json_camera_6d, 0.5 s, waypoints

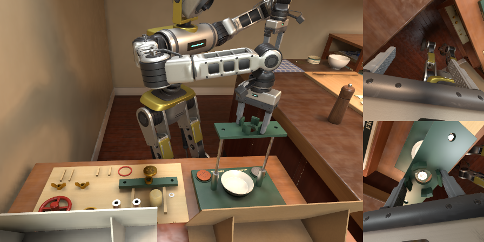R 212 10 754, -5 84 53, -79 -36 49, 69. L 391 -315 1078, -5 84 53, -69 36 -63, 110. Base. Camera 703, 5 -84 -54
{"right": {"position": [0.212, 0.010, 0.754], "rotation": [-0.605, 0.402, -0.687, -0.795, -0.356, 0.492], "gripper": 0.069}, "left": {"position": [0.391, -0.315, 1.078], "rotation": [0.720, 0.402, -0.566, -0.693, 0.357, -0.627], "gripper": 0.110}, "base": [0.000, 0.000, 0.000]}

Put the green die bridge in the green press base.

{"right": {"position": [0.207, 0.098, 0.809], "rotation": [-0.605, 0.402, -0.687, -0.795, -0.355, 0.492], "gripper": 0.061}, "left": {"position": [0.390, -0.315, 1.078], "rotation": [0.720, 0.401, -0.567, -0.693, 0.357, -0.627], "gripper": 0.110}, "base": [0.000, 0.000, 0.000]}
